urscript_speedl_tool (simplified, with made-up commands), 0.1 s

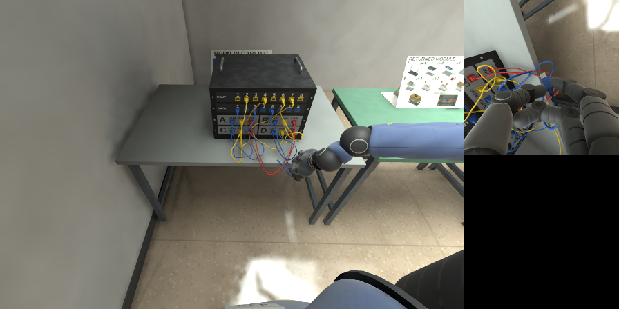R 275 674 576, -11 80 60, -38 52 -76, 0, tips 0 -1 170, 15 24 177, -15 -24 119. Base. Head -14 46. Camera 1571, 0 72 69, 100 1 0

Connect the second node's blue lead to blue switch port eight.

speedl(in_tool([0.003, -0.116, -0.072, 0.01, 0.09, -0.97]), a=5)
rq_move(255)
set_thumb([0.000, 0.000, 0.000])
set_index([0.000, 0.000, 0.000])
set_middle([0.000, 0.000, 0.000])
set_base([0.000, 0.000, 0.00])
set_head([0.00, 0.00])
